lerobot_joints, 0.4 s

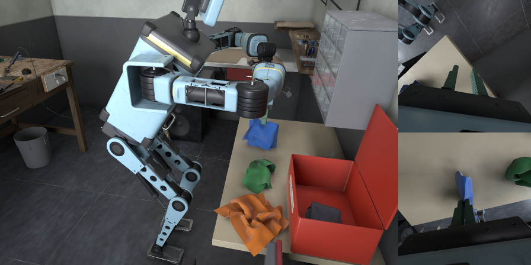R joints 123 17 -91 103 -89 92 86, 453 -28 123, -1 -5 -100, -1 -100 5, 4. L joints 126 66 -93 123 95 -84 7, 433 277 135, 1 -11 -99, 76 64 -6, 30. Torso joints 338. Base. Camera 430 -1146 672, -19 85 -49, 97 22 0
{"right_j1.pos": 122.6, "right_j2.pos": 17.1, "right_j3.pos": -90.9, "right_j4.pos": 102.8, "right_j5.pos": -88.9, "right_j6.pos": 92.2, "right_j7.pos": 86.0, "right_grip.pos": 4, "left_j1.pos": 125.9, "left_j2.pos": 65.7, "left_j3.pos": -92.7, "left_j4.pos": 123.2, "left_j5.pos": 94.7, "left_j6.pos": -84.5, "left_j7.pos": 7.5, "left_grip.pos": 27, "t1.pos": 338.0, "forward.pos": 0.0, "left.pos": 0.0, "turn_left.pos": 0.0}

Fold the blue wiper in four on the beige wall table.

{"right_j1.pos": 120.5, "right_j2.pos": 8.0, "right_j3.pos": -94.6, "right_j4.pos": 95.4, "right_j5.pos": -91.8, "right_j6.pos": 92.9, "right_j7.pos": 87.8, "right_grip.pos": 5, "left_j1.pos": 125.9, "left_j2.pos": 65.7, "left_j3.pos": -92.7, "left_j4.pos": 123.2, "left_j5.pos": 94.7, "left_j6.pos": -84.5, "left_j7.pos": 7.5, "left_grip.pos": 27, "t1.pos": 338.0, "forward.pos": 0.1, "left.pos": 0.0, "turn_left.pos": 0.0}
